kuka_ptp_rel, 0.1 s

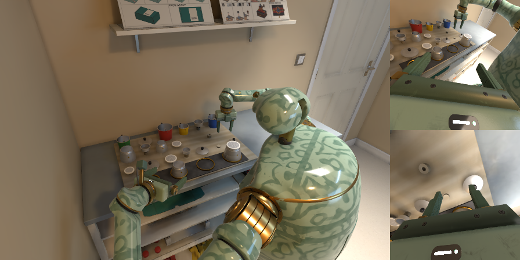R joints 110 68 -101 100 -120 105 -137, 485 -393 956, 0 -1 -100, -70 -72 0, 64. L joints 36 78 -22 128 -57 55 -69, 401 181 1090, 16 -94 -32, -98 -17 2, 110. Torso joints 280. Base. Camera -4 593 1637, 49 -69 -53, -82 -58 0

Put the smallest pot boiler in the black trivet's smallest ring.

R: PTP_REL {A1 -0.03, A2 -0.19, A3 -0.01, A4 -0.14, A5 0.00, A6 0.02, A7 0.03}
L: PTP_REL {A1 -0.01, A2 -0.09, A3 -0.04, A4 -0.23, A5 0.00, A6 0.18, A7 -0.20}
SET_base({forward 4.2, left -1.3, turn_left 1.10})
